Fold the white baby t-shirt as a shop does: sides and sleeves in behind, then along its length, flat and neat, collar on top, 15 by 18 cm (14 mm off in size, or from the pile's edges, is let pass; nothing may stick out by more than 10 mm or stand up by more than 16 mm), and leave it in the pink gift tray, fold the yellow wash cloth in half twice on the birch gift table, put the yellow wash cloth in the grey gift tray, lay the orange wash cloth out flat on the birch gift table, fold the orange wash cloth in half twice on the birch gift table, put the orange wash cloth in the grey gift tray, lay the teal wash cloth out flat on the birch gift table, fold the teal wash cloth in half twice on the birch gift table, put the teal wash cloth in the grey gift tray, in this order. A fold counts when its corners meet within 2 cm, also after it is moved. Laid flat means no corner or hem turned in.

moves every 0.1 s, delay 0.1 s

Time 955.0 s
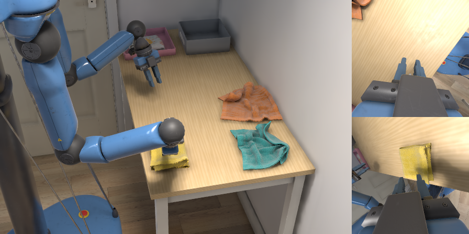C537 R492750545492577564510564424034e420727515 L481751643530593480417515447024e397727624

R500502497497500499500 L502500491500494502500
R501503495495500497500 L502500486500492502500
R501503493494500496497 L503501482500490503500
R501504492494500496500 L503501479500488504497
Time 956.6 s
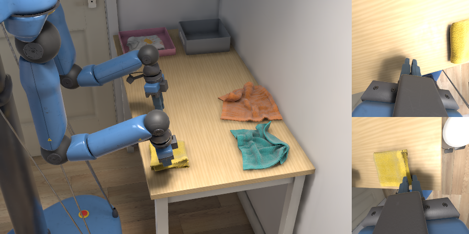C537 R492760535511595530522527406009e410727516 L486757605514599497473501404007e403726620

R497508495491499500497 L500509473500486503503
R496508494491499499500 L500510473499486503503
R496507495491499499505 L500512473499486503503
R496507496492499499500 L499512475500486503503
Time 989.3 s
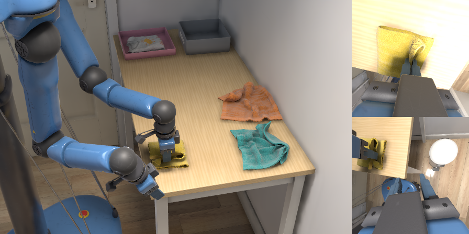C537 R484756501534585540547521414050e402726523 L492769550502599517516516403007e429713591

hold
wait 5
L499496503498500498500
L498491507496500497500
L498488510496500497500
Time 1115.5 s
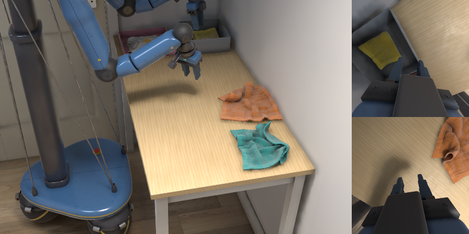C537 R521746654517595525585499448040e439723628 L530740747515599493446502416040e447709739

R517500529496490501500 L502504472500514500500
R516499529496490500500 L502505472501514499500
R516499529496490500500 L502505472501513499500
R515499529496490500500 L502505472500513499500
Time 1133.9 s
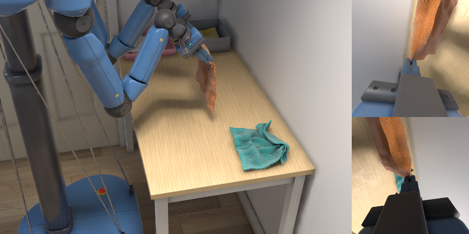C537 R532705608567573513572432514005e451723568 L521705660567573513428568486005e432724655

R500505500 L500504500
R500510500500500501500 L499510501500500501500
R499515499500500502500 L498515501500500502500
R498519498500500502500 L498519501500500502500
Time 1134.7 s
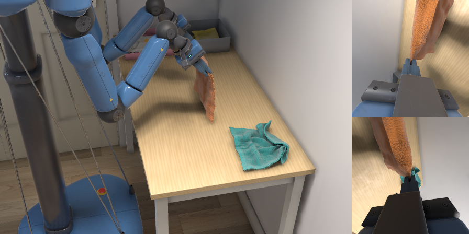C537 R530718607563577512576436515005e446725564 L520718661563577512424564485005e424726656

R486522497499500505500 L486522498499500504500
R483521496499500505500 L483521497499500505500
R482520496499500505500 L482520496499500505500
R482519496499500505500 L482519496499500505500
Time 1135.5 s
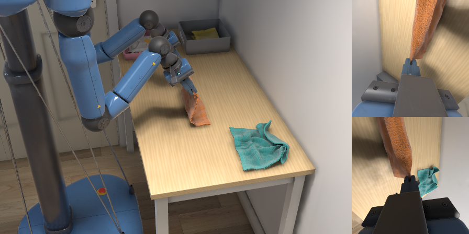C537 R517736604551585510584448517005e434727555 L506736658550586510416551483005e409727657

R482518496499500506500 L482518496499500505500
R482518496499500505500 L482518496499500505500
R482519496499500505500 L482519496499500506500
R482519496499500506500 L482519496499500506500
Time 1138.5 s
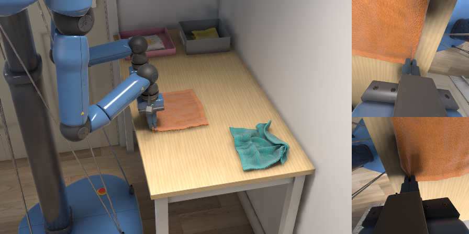C537 R478768596503600501598497520005e420726542 L467769650503600500402503481004e387725659

R496497499 L497497499
R498501500 L499501500500500502500
R500506500500500501500 L500506500
R501509500 L501509500
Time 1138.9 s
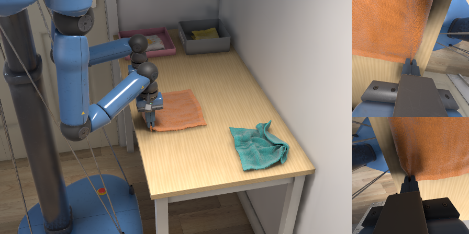C537 R477768596500600500598499520005e420726542 L466768650500600500402500481004e388725659

R503508501 L503508501
R504507501 L504507501
R505506501 L504507501
R506504501 L505505501
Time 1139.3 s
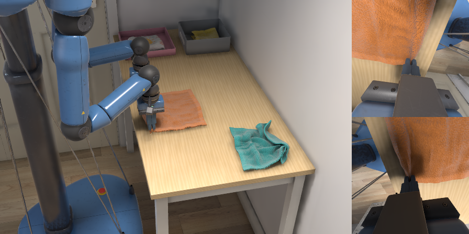C537 R478771596500600500598500520005e420726543 L467771650500600500402500481004e389725659

R505503501 L505503501
R504502501 L504502501
hold
hold
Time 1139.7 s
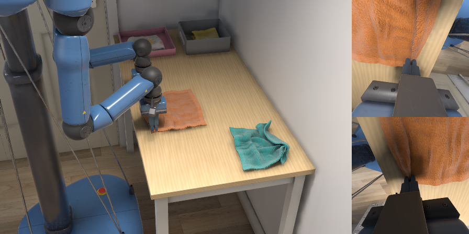C537 R480772597500600500598500520005e421726544 L469772651500600500402500481004e391725658

hold
R499501499500500500536 L500501500500500499536
R497501499500500499500 L498501500
R495501499 L496502500500500499500
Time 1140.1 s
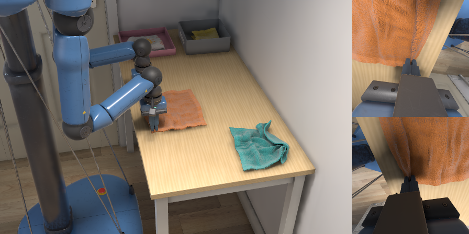C537 R480772597500600501598500519005e421726544 L469772651501600500402501481004e390725659

R494501498500500499500 L494502499500500499500
R493501498500500498500 L492501499501500499500
R492501498500500498500 L492500499501500498500
R492501498500500498500 L492501499500500498500
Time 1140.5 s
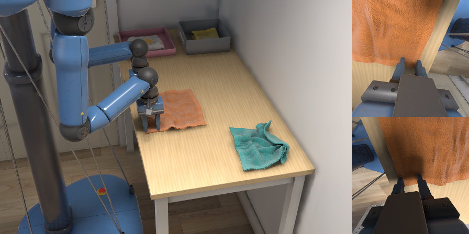C537 R477773596503600501598497519041e418726540 L466773650503600501402503481040e386724659

R493500498500500498500 L492501499500500498500
R493501498501500498500 L493501498500500498500
R493501498 L494501499501500498500
R495501498500500499500 L495501499
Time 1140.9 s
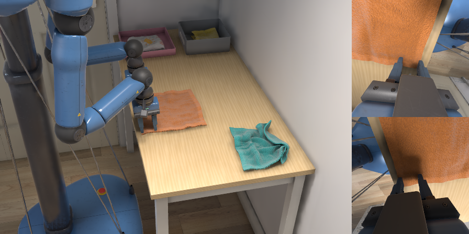C537 R474772595506600501598494519041e416725538 L463772650506600501402506481040e382723660

R496501499 L495501499500500499500
R498497500500500498500 L497497500500500498500
R499493500501500497500 L499493500500500498500
R500488500501500496500 L500488500501500497500
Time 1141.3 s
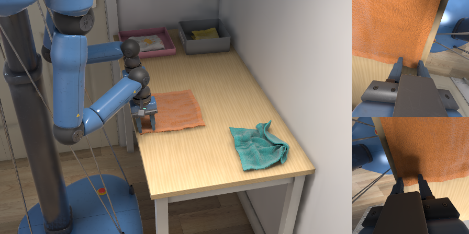C537 R473772595508600502598492519041e415725536 L462772650508600502402508480040e379722661

R500484500501500496500 L501484500501500495500
R501482500500500497500 L502482500
R504482500500500498500 L504482501500500498500
R509483502 L509483502
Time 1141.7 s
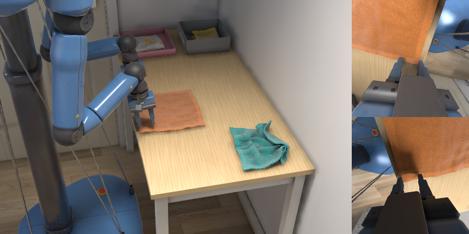C537 R474763595514599503597486519041e415725535 L463764650513599502403514481040e378722662

R513485503 L513484503
R516487504 L516486503
R517489503 L517489503
R514491503 L514492503
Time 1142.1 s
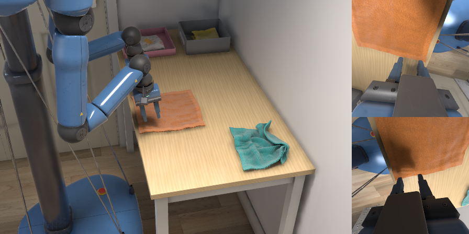C537 R480758596514599503597486519041e419726541 L469758651514599502403514481040e386724660

R510494502 L510495503
R505497501 L505497501
L501499500
R500500500
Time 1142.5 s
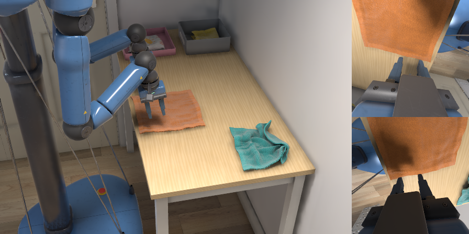C537 R483756597514599503597486519041e421726543 L472756652513599502403514481040e389725659

hold
hold
hold
R506500501500500501497 L506500501500500501497
R513500502 L513500502
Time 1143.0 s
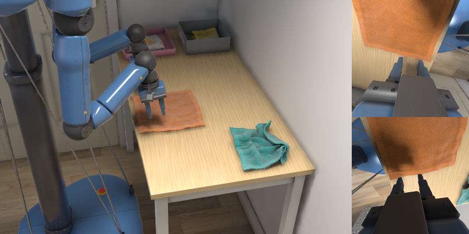C537 R484756597513599503597487519041e422727544 L473756652513599502403513481040e391725659

R520500504499500502500 L521500504500500502500
R526501505499500503500 L526501505500500503500
R530502506500500503500 L530502505499501503500
R531502506499500503500 L532502505499501503500
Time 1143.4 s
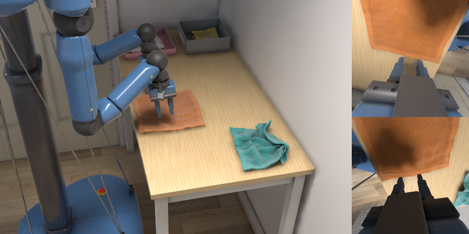C537 R494757599509600502598491519038e430727552 L484757654509600502402509481037e404727657

R530502506499500503500 L531502506500500503500
R529503506499500503500 L529503505500500503500
R528504506499500503500 L527504505499500504500
R527505506500500503500 L527505505499501504500
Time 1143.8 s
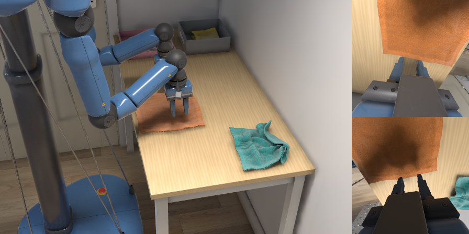C537 R506758601504600500598496519038e439726558 L495758655504600501402505481037e416727657

R526506505500500503500 L526506505499501503500
R525508505499500502500 L525508505
R524514505500500501500 L524514505500500501500
R522520504 L522519505
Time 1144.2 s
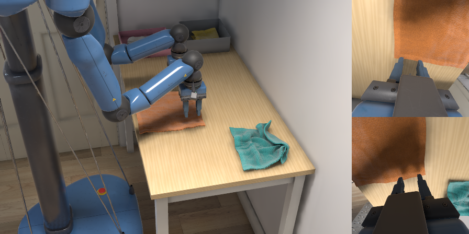C537 R518762603500600500598500520038e450724564 L507762658500600500402500482037e429725657

R514522502500500500500 L515521503
R505521501 L506521501
R500518500 L501518500
R499513500 L499514500
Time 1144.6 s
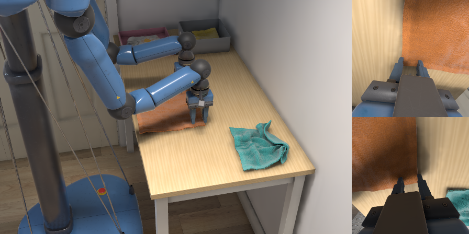C537 R523771604499600500598501520038e454722565 L512771659499600500402499482037e434723657

R499507500 L499507500
hold
hold
R499503500500500500497 L499504500500500500497
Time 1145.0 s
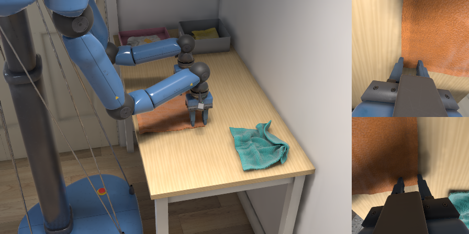C537 R523773604500600500598500520038e454722565 L512773659500600500402500482037e433723657

hold
hold
R500503500500500501496 L500503500500500500497
R500503500500500501508
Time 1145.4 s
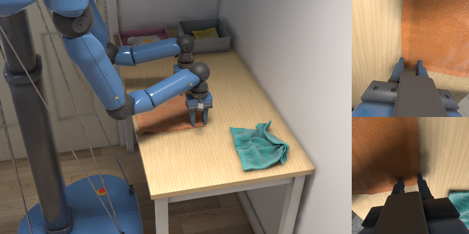C537 R523773604500600500598500520036e454723565 L512773659500600500402500482032e433724657

R500503500500500500497 L500504500500500501497
hold
L500503500500500500497
hold
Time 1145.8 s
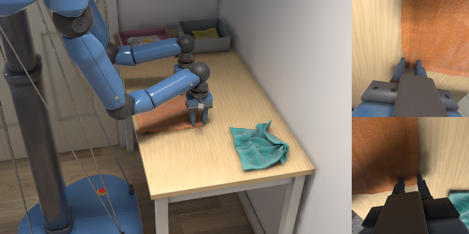C537 R523773604500600500598500520036e454723565 L512773659500600500402500482026e433724657

L500504500500500500497
R500503500500500500497
L500503500500500500497
R500503500500500500497
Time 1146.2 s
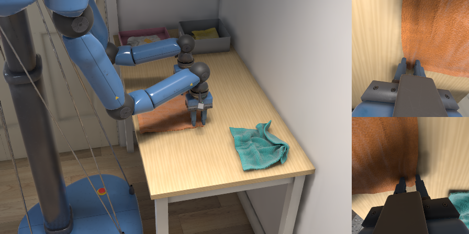C537 R523773604500600500598500520028e454723565 L512773659500600500402500482021e433724657

L500504500500500500497
R500503500500500500497
L500503500500500500497
R500503500500500500497
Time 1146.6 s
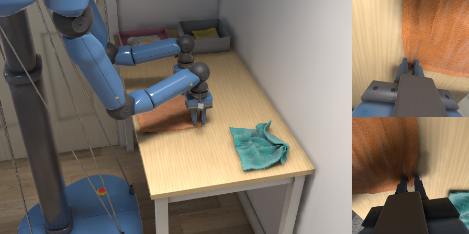C537 R523773604500600500598500520023e454723565 L512773659501600500402500482016e433724657

L500504500500500501497
R500503500500500500497
L500503500500500500497
R500503500500500500497
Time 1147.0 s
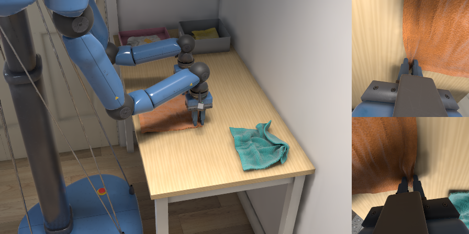C537 R523773604500600500598500520017e454723565 L512773659500600500402500482011e433724657

L500504500500500500497
R500503500500500500497
hold
R500503500500500501497
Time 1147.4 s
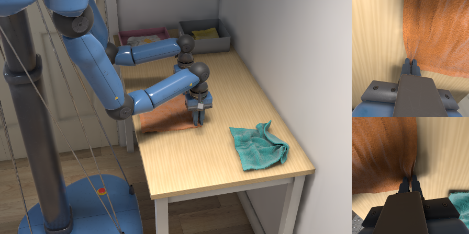C537 R522773604501600500598499520012e453723565 L512773659500600500402500482007e433724657

hold
R501503500500500500497
hold
hold
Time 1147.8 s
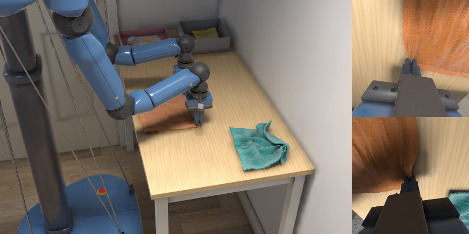C537 R522773604500600500598500520005e454723565 L512773659500600500402500482007e433724657

hold
L500503500500500501497
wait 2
L500504500500500500500
hold
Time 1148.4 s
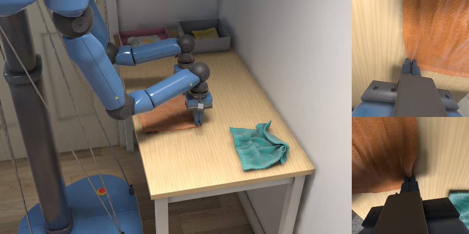C537 R522773604500600500598500520005e454723565 L512773659500600500402500482005e433724657

hold
hold
R498499499500500499500 L497499500500500499500
R495495499500500497500 L494495499501500497507
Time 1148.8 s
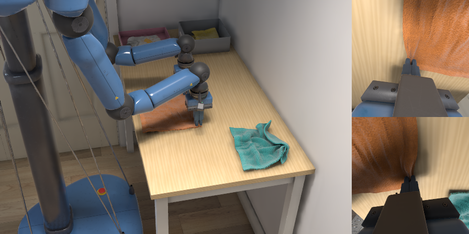C537 R522773604500600501598500520005e454723565 L512773659500600500402500482004e433724657

R493491498500500496500 L492491498501500496500
R491488497501500496500 L490488498501500496500
R489486497501500496500 L489486498501500496500
R489486498501500495500 L489486497501500495500
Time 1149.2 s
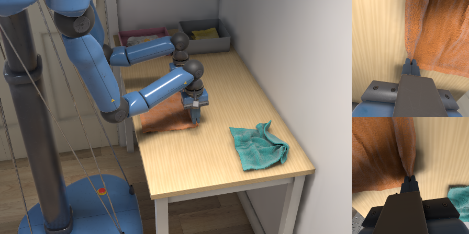C537 R519769604506600501598494520005e449724563 L508769658506600501402506482005e427725657

R489486498501500495500 L489486497501499495500
R487486497501500495500 L488486497501499495500
R486486496501500495500 L487486497501500495500
R486486496501500494500 L485486496501500494500
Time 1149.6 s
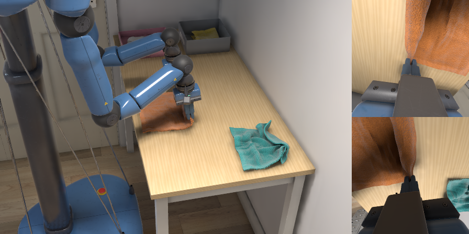C537 R513762602515599503597485520005e440726558 L502762657515599503403515482005e417727657

R485486497501500494500 L484486496501500494500
R484487496501500494500 L483487497501500494500
R483488496501500494500 L483488496501500494500
R482489496502500494500 L483489496501500494500
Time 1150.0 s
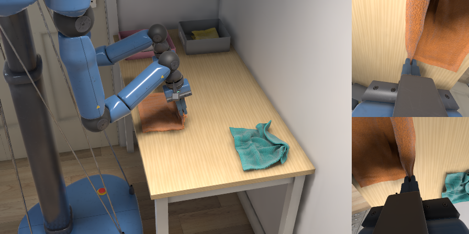C537 R507756601523597504595477519005e434727555 L496756655523597504404523482005e409727657

R482491496502500494500 L482492496501500494500
R482494496501500493500 L482494495501500493500
R482498496501500493500 L482498495502500493500
R482502496502500494500 L481501496502500493500
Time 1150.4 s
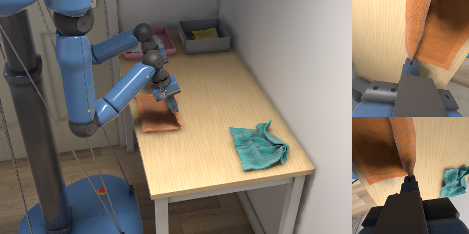C537 R499753599533594506592467519005e425727548 L488753653533594506407533482005e397726658

R482505495502500494500 L482505496501500494500
R482507495501500493500 L482507496501500494500
R483509496501500493500 L483509496501499493500
R484510496502500494500 L483510496501500493500
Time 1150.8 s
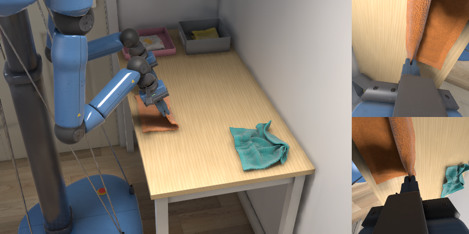C537 R490756597543590508588456518005e414724534 L479756651543590508412543483005e378722663

R484511496502500494500 L484511496501500494500
R485512497501500494500 L485512496501500494500
R486513497501500495500 L486512497501500494500
R487512497501500495500 L487512497501500495500
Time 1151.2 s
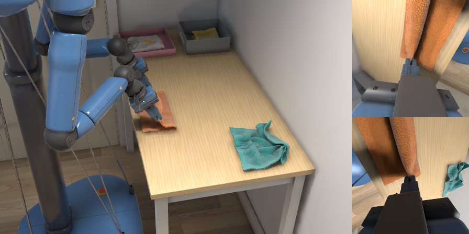C537 R484761596550586510584449517005e411721523 L472761650551586510416552484005e368717671

R488512497501500495500 L488512497501500495500
R490512497501500495500 L490512498501500495500
R491511498501500495500 L491511498501500495500
R491510498501500496500 L491511498501500496500
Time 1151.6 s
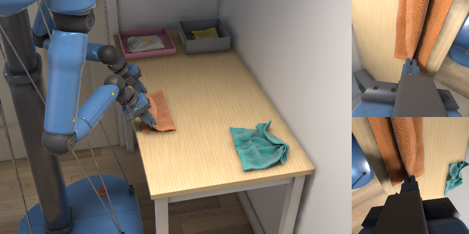C537 R479766594556582511580443516005e412719517 L468766649556582511419557484005e365713678

R492509498501500497500 L492510498501500496500
R494508499501500497500 L493508499501500497500
R496505499 L496504499
hold
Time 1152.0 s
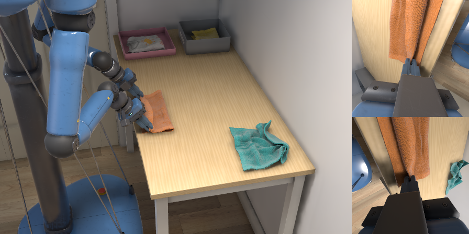C537 R476769594560579512577439515005e416717511 L465770648560579512422561485005e365711687

L500500500
hold
hold
R499500501500500501500 L500500501
R498500502499500503500 L500500502
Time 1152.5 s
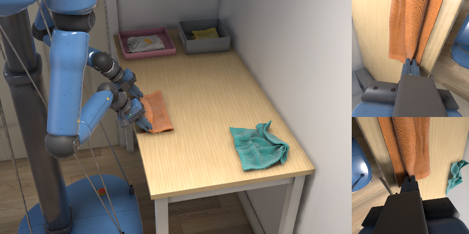C537 R476770594560579512578439515005e416717511 L465770648560579512422561485005e365711687

hold
R499500500500500501500
hold
hold
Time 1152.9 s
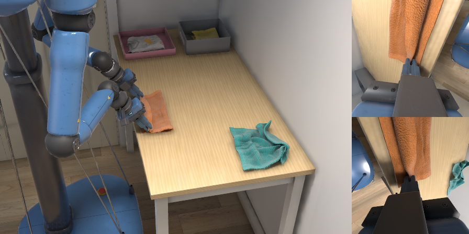C537 R475770594558581511579441516005e416717512 L465770649560579512422561485005e365711686

hold
R500500500500500500519 L500500500500500500519
hold
hold
hold
